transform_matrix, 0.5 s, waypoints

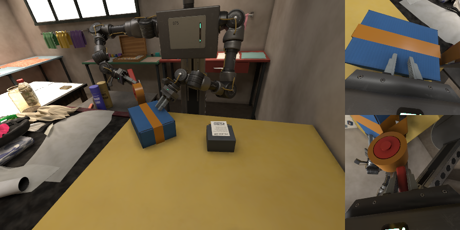R 266 -334 981, 3 88 -48, -50 -40 -77, 22. L 442 -114 920, 48 -57 -67, -76 -65 0, 30. Base. Camera 1167 187 1366, -80 -25 -54, -25 97 -8
right matrix: 0.865 -0.501 0.028 0.266 -0.261 -0.402 0.877 -0.334 -0.428 -0.766 -0.479 0.981; gripper: 0.022
left matrix: 0.436 -0.759 0.483 0.442 -0.507 -0.651 -0.565 -0.114 0.743 0.002 -0.669 0.920; gripper: 0.030
base: 0.000 0.000 0.000

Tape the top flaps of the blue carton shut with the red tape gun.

right matrix: 0.862 -0.506 0.025 0.262 -0.264 -0.407 0.875 -0.339 -0.432 -0.761 -0.484 0.999; gripper: 0.000
left matrix: 0.448 -0.759 0.473 0.443 -0.520 -0.651 -0.553 -0.113 0.728 0.002 -0.686 0.910
